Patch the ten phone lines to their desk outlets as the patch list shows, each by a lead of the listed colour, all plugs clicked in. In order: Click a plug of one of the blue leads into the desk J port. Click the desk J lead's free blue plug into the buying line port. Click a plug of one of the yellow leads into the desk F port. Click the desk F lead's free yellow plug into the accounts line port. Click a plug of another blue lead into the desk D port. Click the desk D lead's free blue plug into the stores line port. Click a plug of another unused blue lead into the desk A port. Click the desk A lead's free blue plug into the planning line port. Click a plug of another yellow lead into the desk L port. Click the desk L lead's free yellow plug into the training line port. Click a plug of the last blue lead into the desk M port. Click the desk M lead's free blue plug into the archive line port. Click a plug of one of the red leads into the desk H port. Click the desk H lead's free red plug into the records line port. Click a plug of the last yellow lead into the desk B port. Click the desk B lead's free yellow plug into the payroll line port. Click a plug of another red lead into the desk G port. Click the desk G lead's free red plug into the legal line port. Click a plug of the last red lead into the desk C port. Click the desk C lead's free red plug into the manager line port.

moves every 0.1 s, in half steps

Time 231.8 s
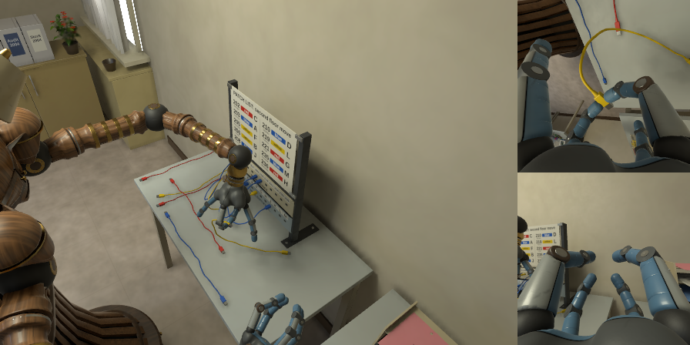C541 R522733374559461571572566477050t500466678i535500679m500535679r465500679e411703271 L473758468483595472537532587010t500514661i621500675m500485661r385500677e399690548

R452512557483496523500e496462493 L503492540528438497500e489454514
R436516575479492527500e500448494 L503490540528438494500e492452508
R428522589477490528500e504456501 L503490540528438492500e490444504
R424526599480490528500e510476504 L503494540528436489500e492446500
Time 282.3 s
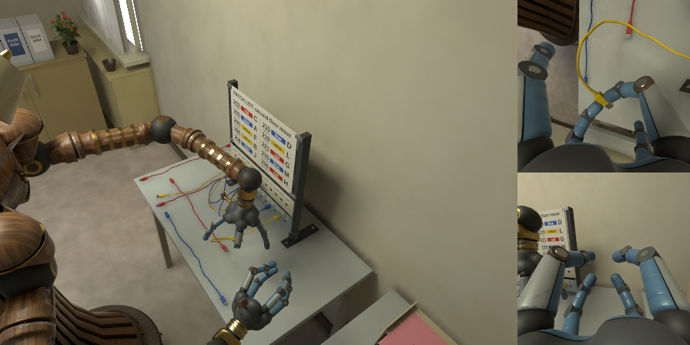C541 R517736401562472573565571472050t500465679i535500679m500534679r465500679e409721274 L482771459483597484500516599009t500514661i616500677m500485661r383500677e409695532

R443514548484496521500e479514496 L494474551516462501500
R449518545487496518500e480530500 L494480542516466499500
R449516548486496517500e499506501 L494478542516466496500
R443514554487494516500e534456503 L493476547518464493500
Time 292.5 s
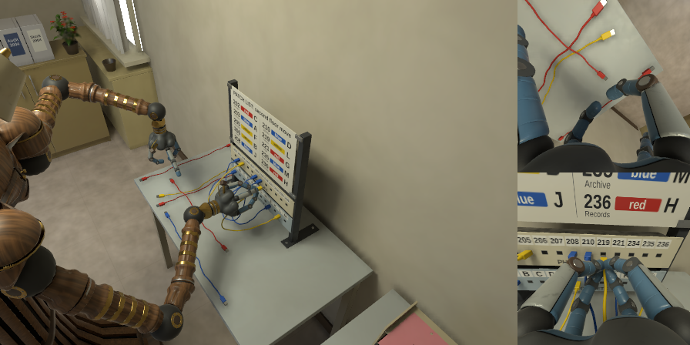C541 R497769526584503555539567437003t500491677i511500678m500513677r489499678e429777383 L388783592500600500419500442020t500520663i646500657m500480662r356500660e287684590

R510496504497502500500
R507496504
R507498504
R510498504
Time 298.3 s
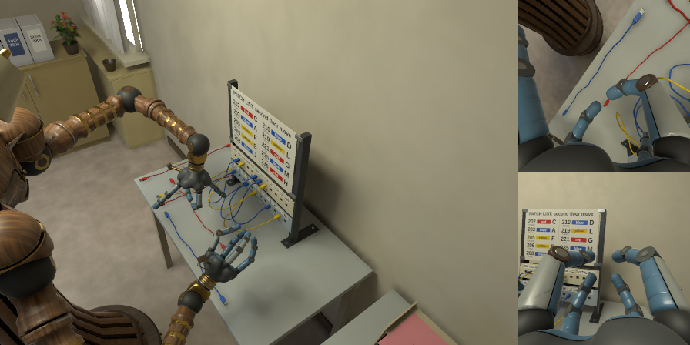C541 R491744442560451564577556470050t500465679i535500679m500535679r465500679e419756301 L435766500482598489459503591020t500520663i646500657m500480663r356500660e366689577

R552478394520490472500e531430466 L555510394496556484500
R557470390517490475500e531428469 L557508387497560483500
R558460394513490482500e523430469 L557508384500562483500
R559450401507492493500e514430466 L557508384500562483500
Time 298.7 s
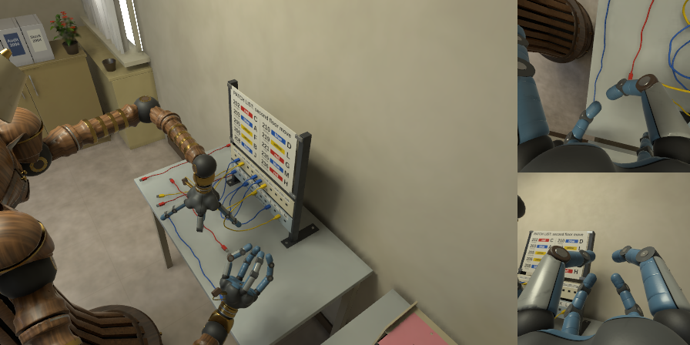C541 R503737418546437562587546482050t500465679i535500679m500535679r465500679e423740292 L449769474489599494505506600020t500520663i646500657m500480663r356500660e387691561

R559440412501496501500e506424460 L558510385501562484500e585504410
R558436425496498510500e499420459 L558510385501564484500e581502402
R555436434492498517500e492412458 L558508385503564486500e576502398
R554436438490500521500e489404458 L559508387503562489500e569506391
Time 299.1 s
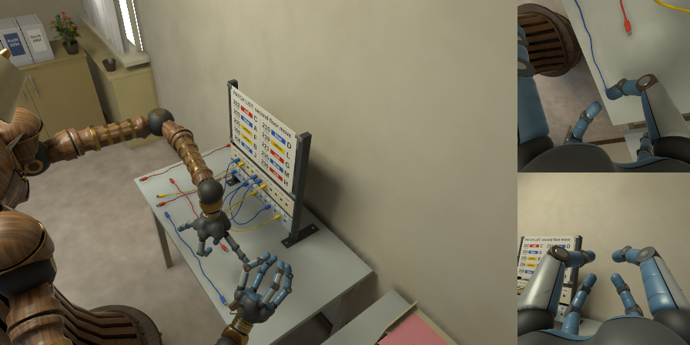C541 R516724401550444566583553482050t500465679i535500679m500535679r465500679e422721282 L462771448496600499553503585020t500520663i646500657m500480663r356500660e405692539

R550442445490500521500e486408463 L557518393501560490500e564512391
R541448453490500521500e490412473 L551534401500556494500e547522397
R530462465492502517500 L540556426500542494500e535534414
R517476480493502510500 L524576456499526496500e517546446
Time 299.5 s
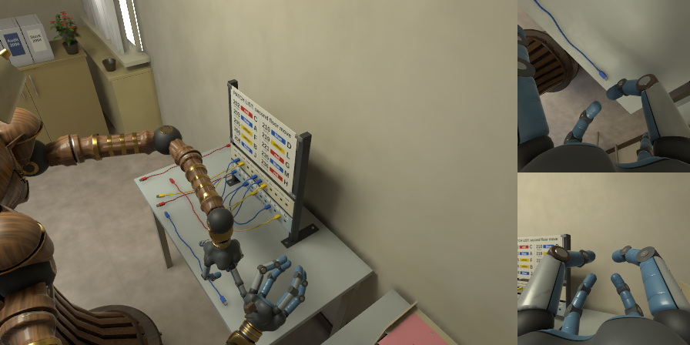C541 R525715391557456569574563478050t500465679i535500679m500535679r465500679e419702276 L472781428499600501580501560020t500520663i646500657m500480663r356500660e415696516

R507488493497500506500 L510588482499512496500e508548466
R500494500499500501500 L503592497499504496500e500552483
L500590503e499556484
L497588503e496552487
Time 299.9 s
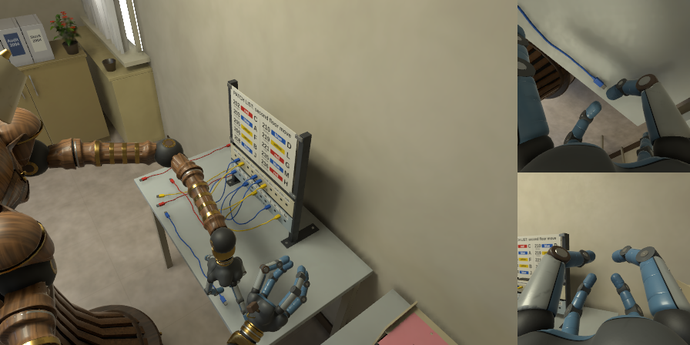C541 R526715391558458570574564477050t500465679i535500679m500535679r465500679e418698275 L473801427499600501583500556020t500520663i646500657m500480663r356500660e416707511

L497570503e499540484
L497548503
L497522503
hold
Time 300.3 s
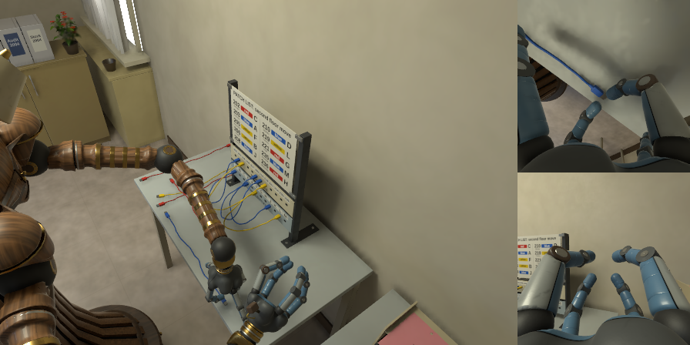C541 R526715391558458570573564477050t500465679i535500679m500535679r465500679e418699275 L473811427500600500583500556020t500520663i646500657m500480663r356500660e415713510

L497498503
hold
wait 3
R496496504 L497498506
hold
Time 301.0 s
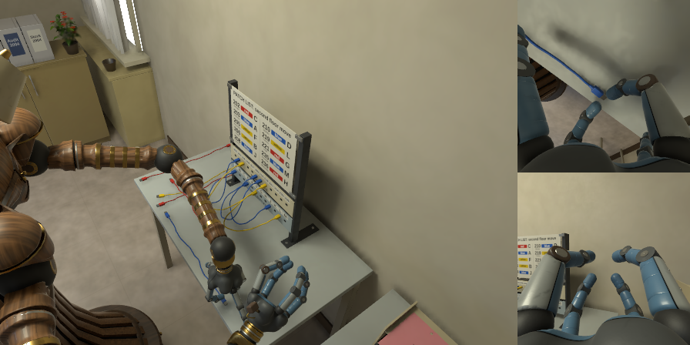C541 R526715391558458570574564477050t500465679i535500679m500535679r465500679e419699275 L473811427500600500582500557020t500520663i646500657m500480663r356500660e415713510

hold
R496498501
hold
hold
L493506499
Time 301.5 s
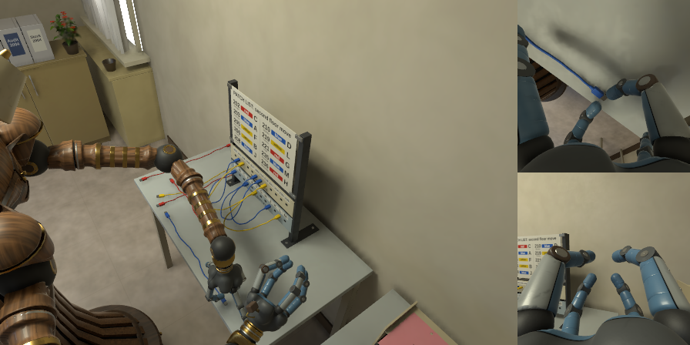C541 R526715391558458570574564477050t500465679i535500679m500535679r465500679e418699275 L473811427500600500582500557020t500520663i646500657m500480663r356500660e415713511

L489518494
L486526492
L486526492500500500500
L489522494
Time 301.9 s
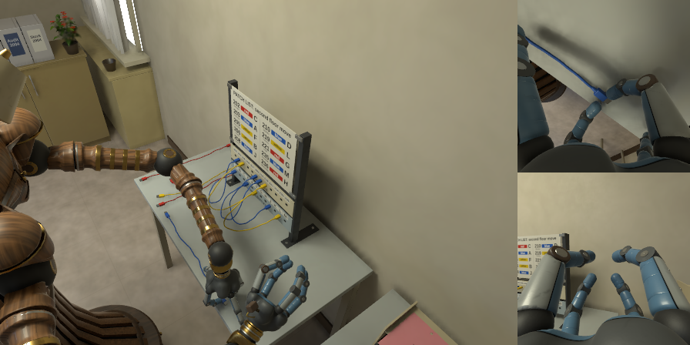C541 R526715391558458570574564477050t500465679i535500679m500535679r465500679e418699275 L470817426500600500583500556020t500520663i646500657m500480663r356500660e415716509

L493518499
L496516501
L497514503t500498500m500501500r498500498e503506489
Lt500495500m500505500
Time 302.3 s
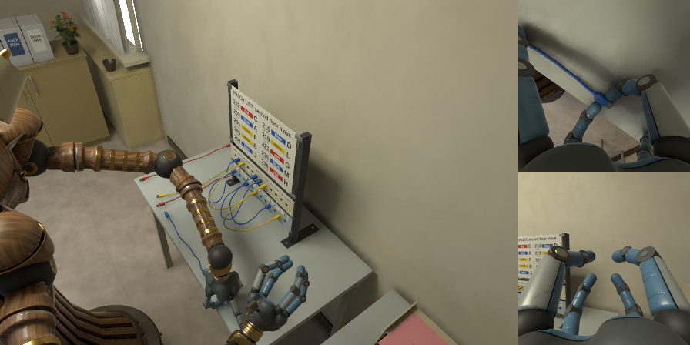C541 R526714391558458570574564477050t500465679i535500679m500535679r465500679e419699275 L470820426500600500582500557018t500518662i646500657m500481662r357500660e414718509

L497502500m500504501
Lt500496501m500504501
Lt500500499m500501499
Lt500497497i495500504m500506495r499500499
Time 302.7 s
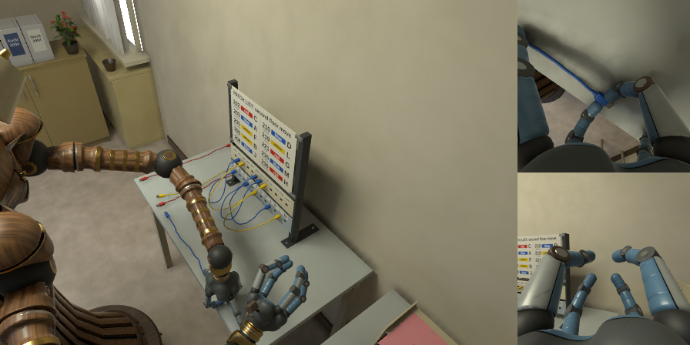C541 R526715391558458570574564477050t500465679i535500679m500535679r465500679e419699275 L470820426500600500582500557012t500515662i646500658m500484662r358500661e414718508

Lt500493494i493500506m500512491r503500503
Lt500492494i492500506m500512491r507500505
Li492500506m500512492r509500507
Lr508500506
Li492500506r508500506
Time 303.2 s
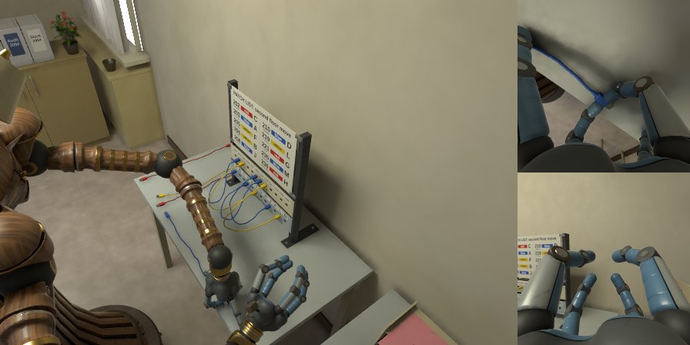C541 R526714391558458570574564477050t500465679i535500679m500535679r465500679e419699275 L470820425500600500582500557010t500514661i641500662m500485661r361500663e414718509

L497494503t500492495
L497482503r508500506
L497468506i492500506r508500506
L499452513i492500505r508500505
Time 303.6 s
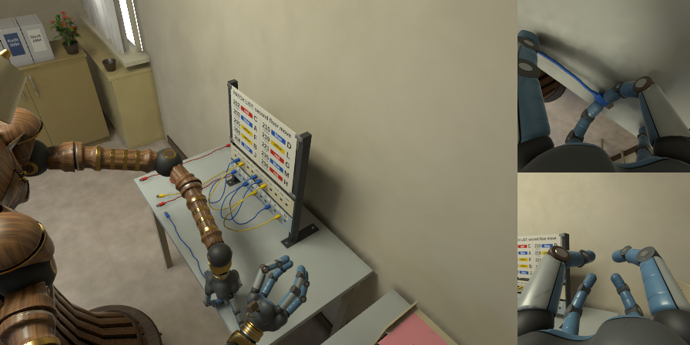C541 R526715391558458570574564477050t500465679i535500679m500535679r465500679e419699275 L470817426500600500583500557009t500514661i634500667m500485661r367500668e414716510

L500430523i492500505r504500502e503462520
L500412531i492500505e501452527
L503400542497494503500i491500505r504500502e496450538
L504400549494484506500i491500504r506500503e492456542
